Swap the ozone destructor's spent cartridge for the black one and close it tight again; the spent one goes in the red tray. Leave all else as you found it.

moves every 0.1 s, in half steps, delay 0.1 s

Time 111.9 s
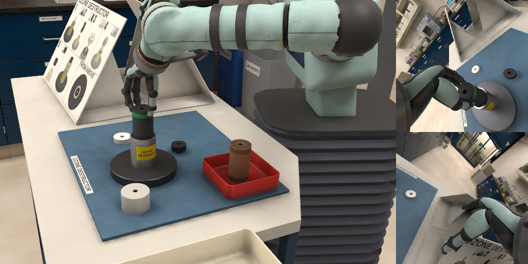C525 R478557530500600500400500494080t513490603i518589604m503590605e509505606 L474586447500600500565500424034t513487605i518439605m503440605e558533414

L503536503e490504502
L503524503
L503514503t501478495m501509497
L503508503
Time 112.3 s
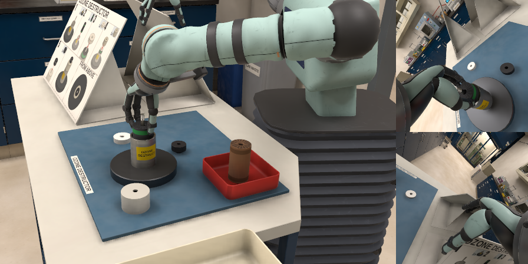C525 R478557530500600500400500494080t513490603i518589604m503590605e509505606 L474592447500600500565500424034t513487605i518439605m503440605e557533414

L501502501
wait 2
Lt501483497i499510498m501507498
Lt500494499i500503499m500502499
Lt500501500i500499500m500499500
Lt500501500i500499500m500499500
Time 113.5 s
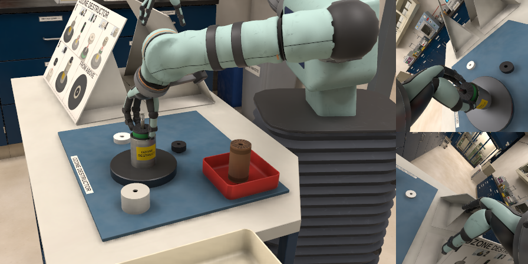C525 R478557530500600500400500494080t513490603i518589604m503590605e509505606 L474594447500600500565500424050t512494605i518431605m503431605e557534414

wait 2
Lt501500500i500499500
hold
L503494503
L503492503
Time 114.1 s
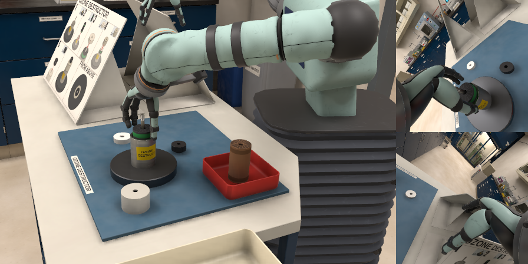C525 R478557530500600500400500494080t513490603i518589604m503590605e509505606 L474594448500600500565500424062t513498605i518423605m503423605e557534414

L501480501
L501468501
L503450503
L500436506500502500500
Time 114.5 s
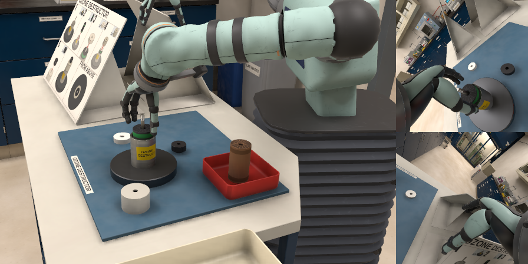C525 R478557530500600500400500494080t513490603i518589604m503590605e509505606 L473590448500600500565500424062t513498605i518423605m503423605e558533414

L493432523500510500500
L483440543500518500500
L472474564500520500500
L465512578500518500500
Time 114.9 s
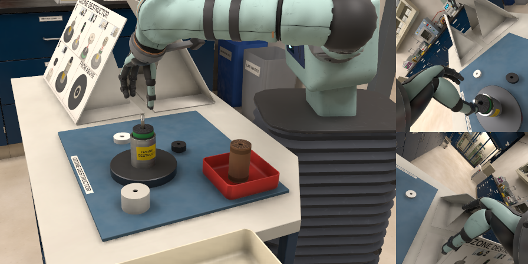C525 R478557530500600500400500494080t513490603i518589604m503590605e509505606 L471577452500600500560500420062t513498605i518423605m503423605e554531416

L465540578500516500500
L469554571500514500500
L474564562500512500500
L476570557499512501500e449528527
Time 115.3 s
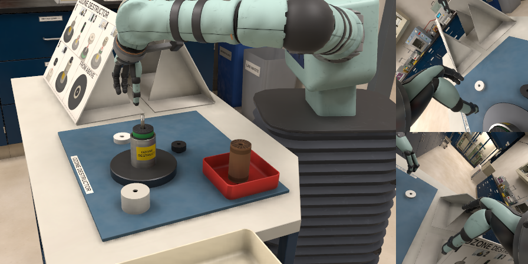C525 R478557530500600500400500494080t513490603i518589604m503590605e509505606 L463584468501600500549500413062t513498605i518423605m503423605e541534421

L480574549500510503500
L485572540501508501500
L489562530500508500500
L493546520499506501500
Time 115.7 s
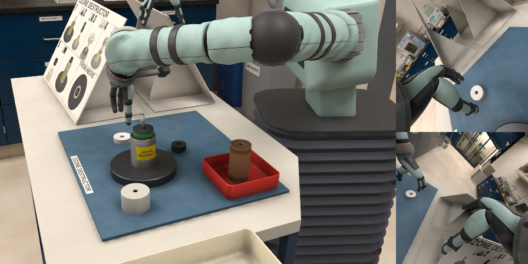C525 R478557530500600500400500494080t513490603i518589604m503590605e510505606 L458601479501600500542500409062t513498605i518423605m503423605e530541427

L499524510
L503504505
hold
hold
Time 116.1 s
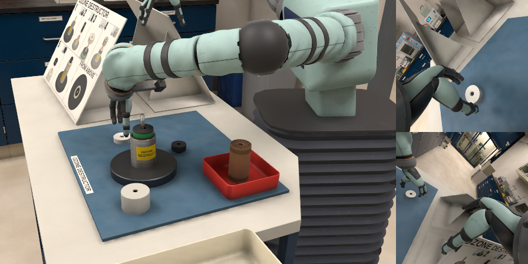C525 R478557530500600500400500494080t513490603i518589604m503590605e510505606 L457608481500600500540500408062t513498605i518423605m503423605e528545428

L501504501t500497500i500502500m500503500
L501514501t500495500i500505500m500505500
L502518504m500505500
L502516504t500495500i500505500m500505500
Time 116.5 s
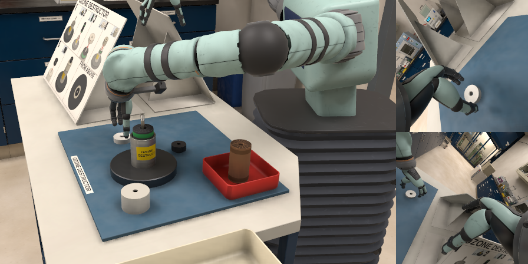C525 R478557530500600500400500494080t513490603i518589604m503590605e510505606 L457611481500600500540500408055t513495605i518427605m503427605e527546429

L503514503t500496500i500505500m500505500
L503512503t500496500i500505500m500505500
L501506501t500496500i500505500m500505500
L501502501t500496500i500505500m500505500
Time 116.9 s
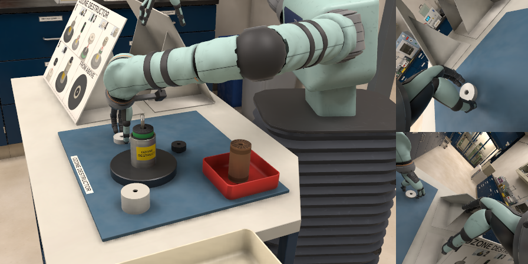C525 R478557530500600500400500494080t513490603i518589604m503590605e510505606 L457614481500600500540500408046t513491605i518432605m503432605e527548429

Lt500496500i500505500m500505500
L503498503t500496500i500505500m500505500
Lt500501500i500501500m500506500
Lt500497500i500502500m500501500
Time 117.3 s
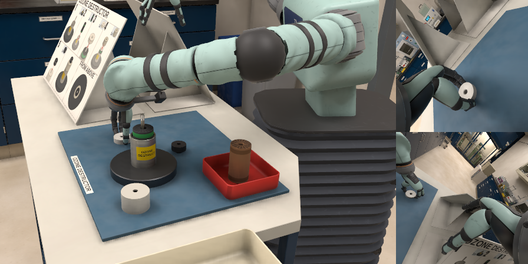C525 R478557530500600500400500494080t513490603i518589604m503590605e510505606 L457615481500600500540500408038t513488605i518437606m503438606e527548429

L501494501t500492499i500504499m500501499
L501482501500496500500t500489499i500505499
L501464501500492500500i500506499m500503499
L504442498500490500500
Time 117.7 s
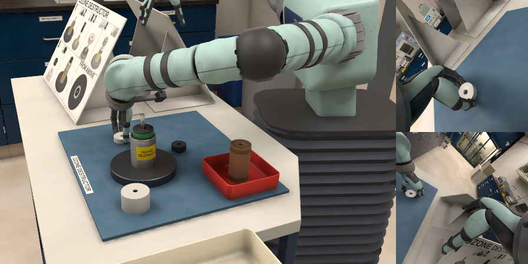C525 R478557530500600500400500494080t513490603i518589604m503590605e510505606 L457612481500600500542500409037t513487605i518437605m503438605e527546428

L508422491500488500500m500504499
L514410481500486500500
L519404469500486500500
L524408455500488500500
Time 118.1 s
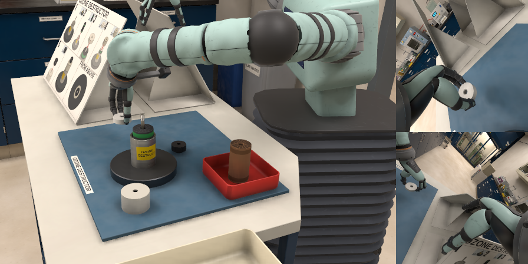C525 R478557530500600500400500494080t513490603i518589604m503590605e510505606 L458598479500600500549500413036t513487605i518438605m503438605e532539426

L531418442500488500500
L536434430500488500500
L540448423499486499500
L541468421499486499500
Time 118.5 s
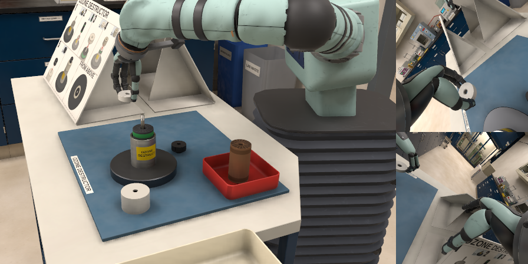C525 R478557530500600500400500494080t513490603i518589604m503590605e509505606 L464581466499600500557501418036t513487605i518438605m503438605e544532420

L538490424500488500500
L531506442501492499500
L520514462500496497500
L510510482499498499500
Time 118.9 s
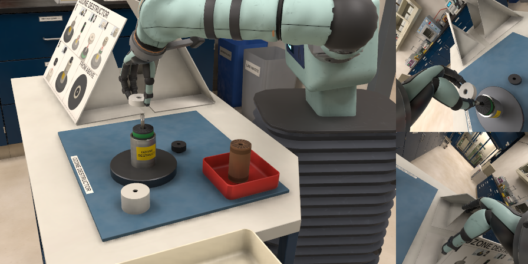C525 R478557530500600500400500494080t513490603i518589604m503590605e509505606 L472578450500600501564501424036t513487605i518438605m503438605e557531415

hold
L503498503
hold
hold
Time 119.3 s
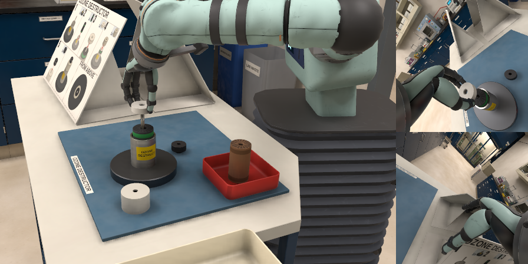C525 R478557530500600500400500494080t513490603i518589604m503590605e509505606 L474580447500600500565500424036t513487605i518438605m503438605e558531415

L503502503
L503508503
L502512504
L502514504
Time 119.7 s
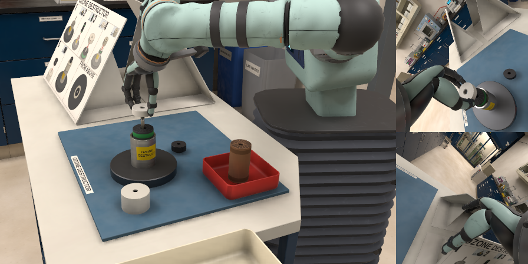C525 R478557530500600500400500494080t513490603i518589604m503590605e509505606 L474582447500600500565500424036t513487605i518438605m503438605e558531415

L503518503
L503522503
L503520503
L503516503
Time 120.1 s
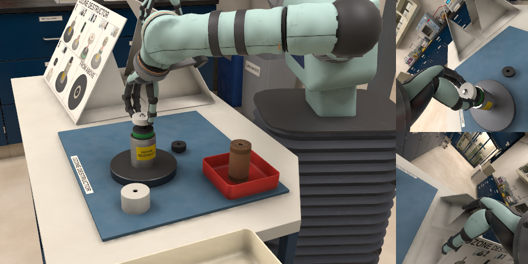C525 R478557530500600500400500494080t513490603i518589604m503590605e509505606 L474587447500600500565500424036t513487605i518438605m503438605e558533414

L501512501t502491499
L501508501
hold
hold
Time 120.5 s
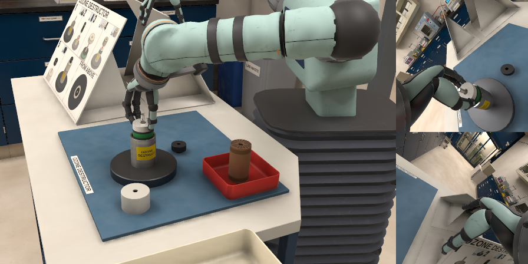C525 R478557530500600500400500494080t513490603i518589604m503590605e509505606 L474590447500600500565500424036t514487605i518438605m503439605e558533414

hold
Lt500495500i500503500m500501500
Lt499500500i500501500m500501500
L503496503t500501500i500499500m500499500
Lt500501500i500498500m500498500
Lt500502500i500497500m500497500
Lt500503500i500497500m500497500
Lt500508500i500492500m500490500
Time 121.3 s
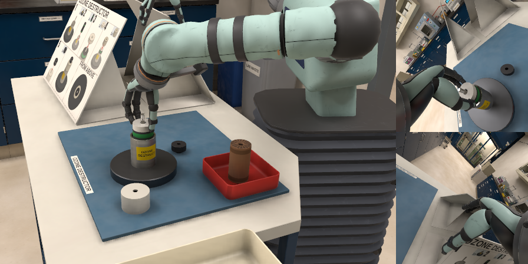C525 R478557530500600500400500494080t513490603i518589604m503590605e509505606 L474590447500600500565500424041t513489605i518435606m503436606e558533414

Lt500512500i500487500m500486500
Lt500513500i500485500m500485500
Lt500508500
hold
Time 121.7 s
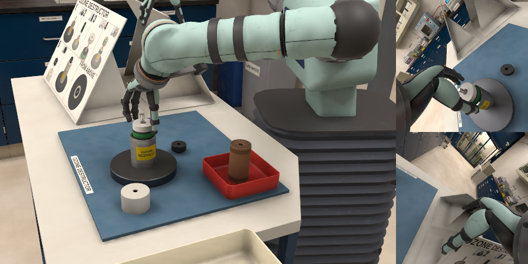C525 R478557530500600500400500494080t513490603i518589604m503590605e509505606 L474590447500600500565500424070t513503605i518420606m503420606e558533414

hold
hold
L503494503
L503486503
L501474501
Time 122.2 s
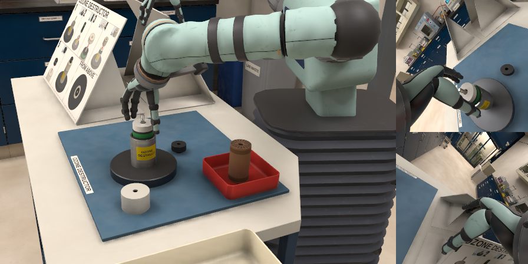C525 R478557530500600500400500494080t513490603i518589604m503590605e509505606 L474589447500600500565500424074t513504605i518417606m503418606e558533414

L500458497500496500500
L502444489500492500500
L504458466500488500500
L502498435500484500500e514492499
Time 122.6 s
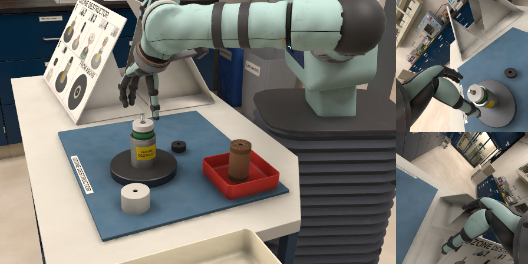C525 R478557530500600500400500494080t513490603i518589604m503590605e509505606 L474580445500600500568500427074t513504605i518417606m503418606e559532414

L501532418500484500500e508504497
L501548415499486501500e501514496
L501560421497486500500
L500564431497488500500
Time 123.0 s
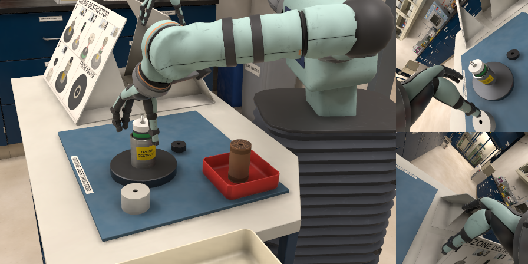C525 R478557530500600500400500494080t513490603i518589604m503590605e509505606 L474591425500600500577500436074t513504605i518417606m503418606e561533413

L503560446499490501500
L502550462499490501500
L503532479
L504512493
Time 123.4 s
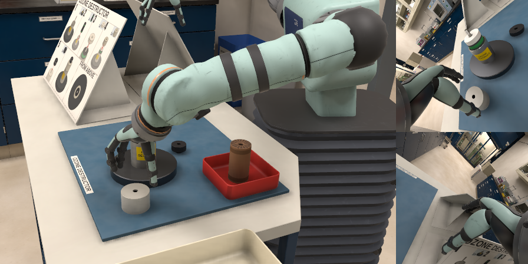C525 R478557530500600500400500494080t513490603i518589604m503590605e509505606 L474602416500600500581500441074t513504605i518417606m503418606e560536413

hold
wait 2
L501496501
L501502501t500497500i500504500m500504500
L500514503
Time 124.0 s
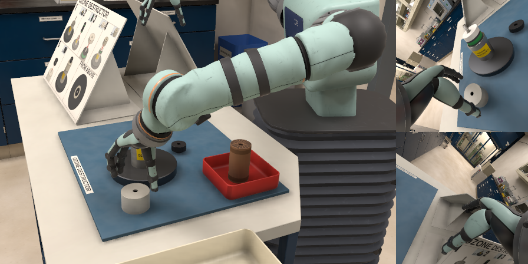C525 R478557530500600500400500494080t513490603i518589604m503590605e509505606 L474603415500600500581500441074t513504605i518417606m503418606e560537413

L502520504i500504500m500504500
L502522504t500498500i500503500m500504500
L500522503t500498500i500503500m500505500
L501520501t500498500i500503500m500505500
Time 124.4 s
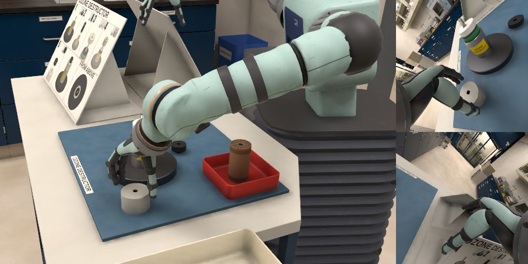C525 R478557530500600500400500494080t513490603i518589604m503590605e509505606 L474607415500600500581500441066t513501605i518422606m503423606e559539413

L503514503t500498500i500503500m500505500
L502508504i500503500m500505500
L502502504500500500500t500498500i500503500m500505500
Li500504500m500505500
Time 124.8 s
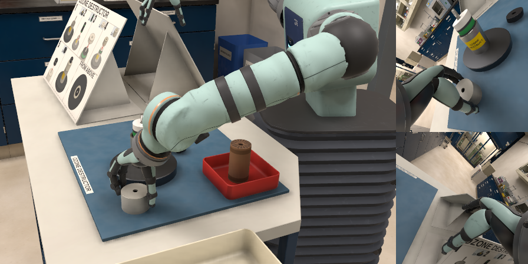C525 R478557530500600500400500494080t513490603i518589604m503590605e509505606 L473612415500600500581500441057t513498605i518427606m503430606e557540413

Lm500506500
Lt499498500i500504500m500506500
Li500504500m500506500
Lt500499499i500504499m500500499
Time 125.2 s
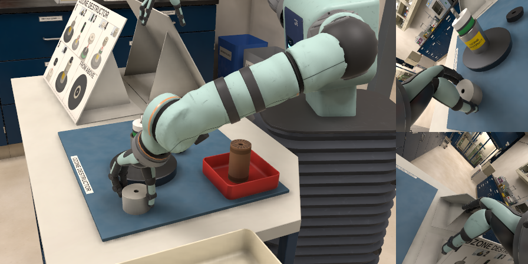C525 R478557530500600500400500494080t513490603i518589604m503590605e509505606 L473612415500600500581500441051t513497605i518430606m503435606e557540413

Lt500503499i500505499
Li500505500
Li500505500
Li500501500
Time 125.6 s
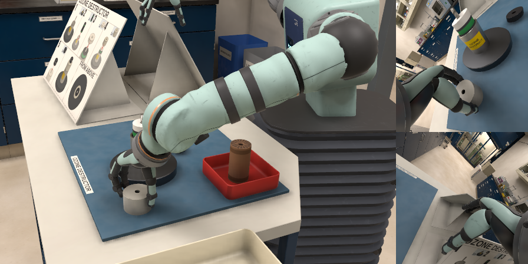C525 R478557530500600500400500494080t513490603i518589604m503590605e509505606 L473612415500600500581500441050t513498604i518436605m503436605e557540413

Lt500491501i500502500m500502500
Lt501484500i500506499m500504499
Lt501480499i500509498m501505499
Lt501483499i499511498
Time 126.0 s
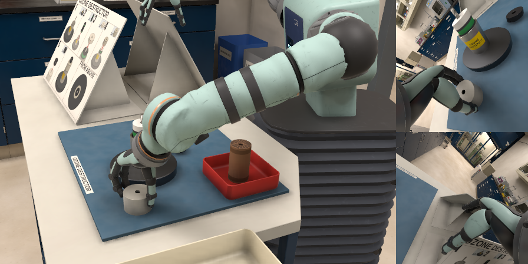C525 R478557530500600500400500494080t513490603i518589604m503590605e509505606 L473612415500600500581500441046t513496605i518437605m503437605e557540413

L501488501t501483498i499513497m500506499
L501474501500504500500t501483499
L502456504500508500500
L503436508500510500500
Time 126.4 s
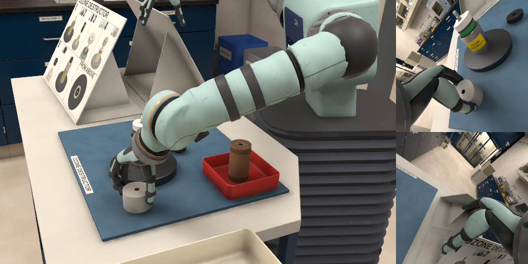C525 R478557530500600500400500494080t513490603i518589604m503590605e509505606 L473610415500600500580500440045t513495604i518437605m503438605e558540413

L502420515500510500500
L503408524500510500500
L502404537500510500500
L503408548500510500500
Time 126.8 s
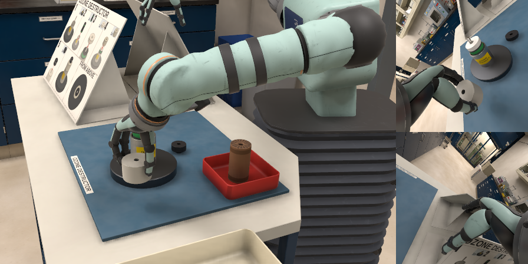C525 R478557530500600500400500494080t513490603i518589604m503590605e509505606 L473594418500600500576500434045t513495605i518437605m503438605e560535413

L502418564500510500500
L503428575501510499500
L503446581501512499500
L503470583500512500500
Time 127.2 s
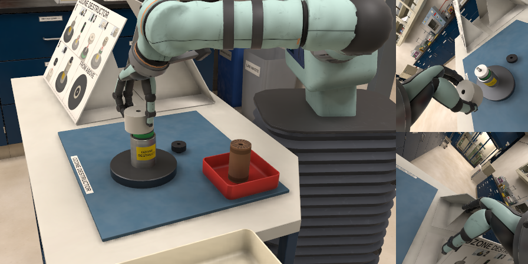C525 R478557530500600500400500494080t513490603i518589604m503590605e509505606 L473576431500600500570500429045t513495605i518437605m503438605e561531414

L503492572500508500500e486490506
L502508552
L503512532501502501500
L504508514
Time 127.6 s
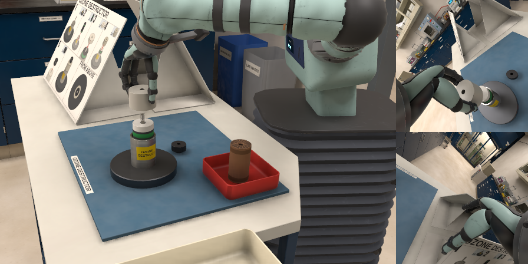C525 R478557530500600500400500494080t513490603i518589604m503590605e509505606 L473574446500600499566499425045t513495605i518437605m503438605e559529415

hold
hold
hold
L499502504
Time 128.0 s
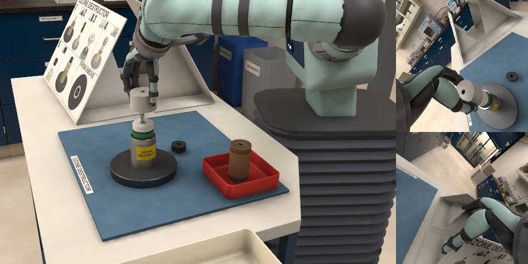C525 R478557530500600500400500494080t513490603i518589604m503590605e509505606 L474575447500600500566500425045t513495605i518437605m503438605e559529415

L497514506
L499526507
L500534506
L502530504
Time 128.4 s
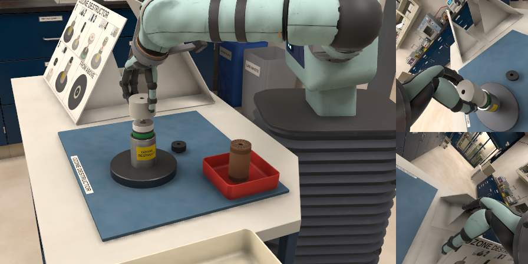C525 R478557530500600500400500494080t513490603i518589604m503590605e509505606 L473580448500600500566500425045t513495605i518437605m503438605e558530415

L503522503
L503516503
L503516503
L503516503
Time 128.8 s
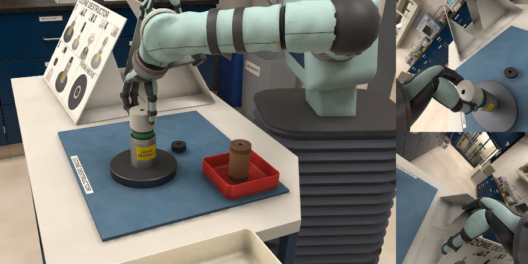C525 R478557530500600500400500494080t513490603i518589604m503590605e509505606 L473586448500600500566500425045t513495605i518437605m503438605e557532415

L503516503
L503512503
L503508503
hold
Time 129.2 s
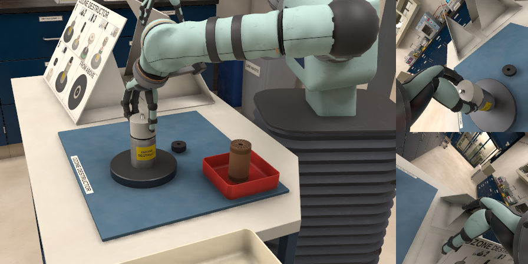C525 R478557530500600500400500494080t513490603i518589604m503590605e509505606 L473590448500600500566500425045t513495605i518437605m503438605e557533415

hold
hold
Lt500491500i500506500m500502500
Lt501500500i500501500m500501500
Lt500501500i500499500m500499500
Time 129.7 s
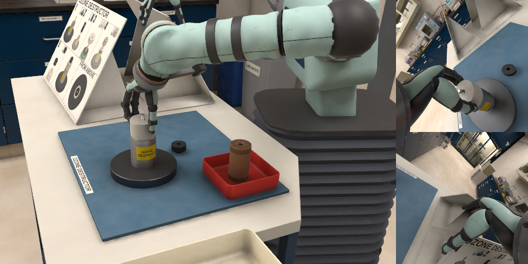C525 R478557530500600500400500494080t513490603i518589604m503590605e509505606 L473590448500600500566500425045t512496605i518437605m503438605e557533415

Lt500501500i500498500m500498500
Lt500501500i500498500m500497500
Lt500502500i500497500m500497500
Lt500507500i500488500m500488500
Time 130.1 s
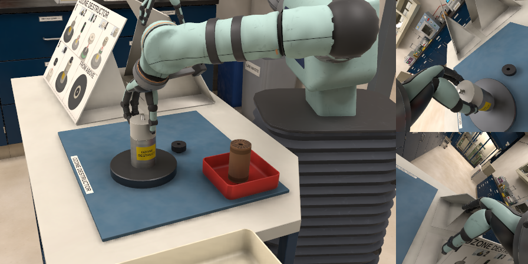C525 R478557530500600500400500494080t513490603i518589604m503590605e509505606 L473590448500600500566500425051t512498604i518435605m503435605e557533415

Lt501505500m500488500
Lt501501500
Lt500497500i500497500m501496500
Lt500496500
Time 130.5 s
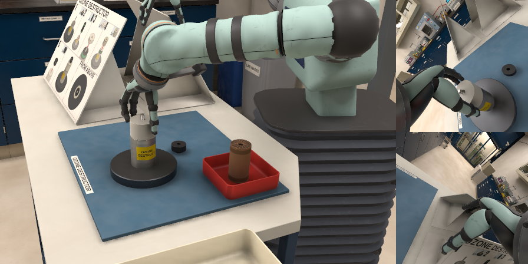C525 R478557530500600500400500494080t513490603i518589604m503590605e509505606 L473590448500600500566500425067t513503604i518424605m503424605e557533415

hold
L501486501
L501472501
L505456507500502500500
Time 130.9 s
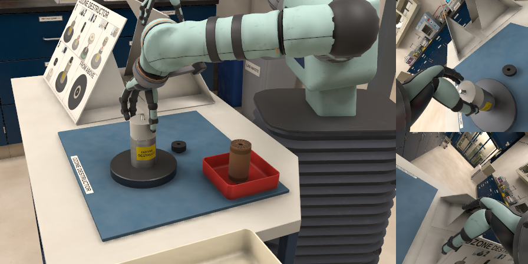C525 R478557530500600500400500494080t513490603i518589604m503590605e509505606 L473589448500600500566500425064t513499605i518422605m504422605e557533415

L509440511500506500500
L524456527500510500500
L545498551500512500500
L556536563500512500500
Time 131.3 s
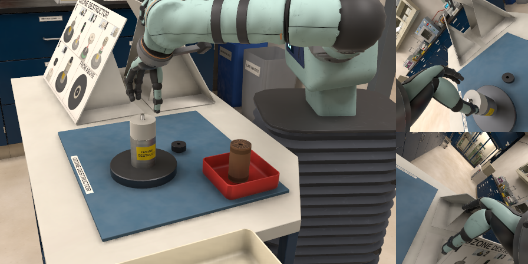C525 R478557530500600500400500494080t513490603i518589604m503590605e509505606 L476580452499600500561500421064t513499605i518422606m504422605e559531415

L556558561501512499500
L550570552501510499500
L542576546500508500500
L533572538500508500500
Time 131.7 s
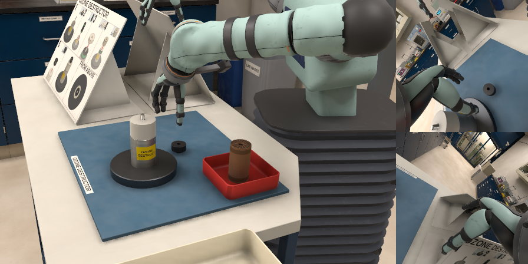C525 R478557530500600500400500494080t513490603i518589604m503590605e509505606 L487594464500600500555500416064t513499605i518422606m504422605e562532413

L524560527
L515538516500504500500
hold
L504500504
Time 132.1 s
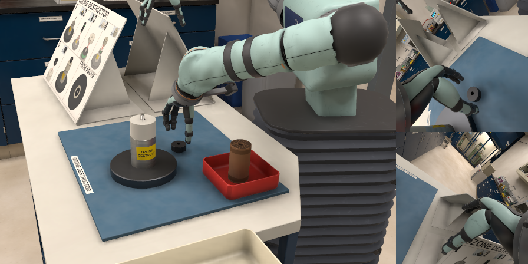C525 R478557530500600500400500494080t513490603i518589604m503590605e509505606 L492606469500600500552500414064t513499605i518422606m504422605e560535413

hold
hold
L500502503t500495500i500504500m500505500
L500510503
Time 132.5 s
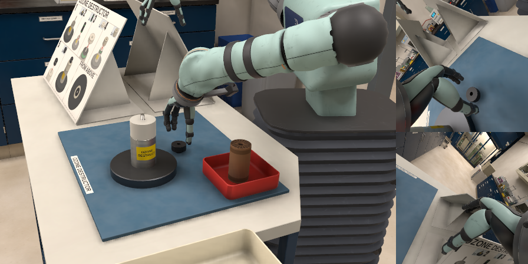C525 R478557530500600500400500494080t513490603i518589604m503590605e509505606 L492606469500600500551500414062t513498605i518423606m504423605e560535413

L500514503t500495500i500504500m500505500
L500516503t500495500i500504500m500505500
L500516503t500496500i500504500m500505500e486502504
L500514503t500496500i500504500m500505500
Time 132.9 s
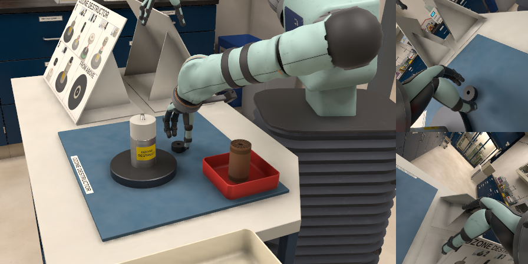C525 R478557530500600500400500494080t513490603i518589604m503590605e509505606 L491611469500600500551500414050t513492605i518429605m504430605e558536413

L503510503t500496500i500504500m500505500
L503508503t500496500i500505500m500505500
L503504503t500496500i500505500m500505500
L501502501t500496500i500505500m500505500
